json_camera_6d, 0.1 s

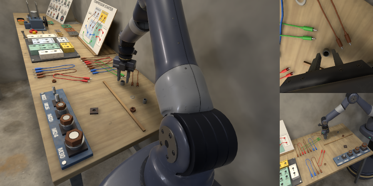R -93 -75 836, -15 79 60, 96 25 -9, 38. Base. Camera 483, 15 -79 -59
{"arm": {"position": [-0.093, -0.075, 0.836], "rotation": [0.220, -0.562, 0.797, 0.964, 0.251, -0.089], "gripper": 0.038}, "base": [0.000, 0.000, 0.000]}

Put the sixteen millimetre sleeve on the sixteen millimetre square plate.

{"arm": {"position": [-0.094, -0.071, 0.839], "rotation": [0.220, -0.562, 0.797, 0.964, 0.251, -0.089], "gripper": 0.038}, "base": [0.000, 0.000, 0.000]}
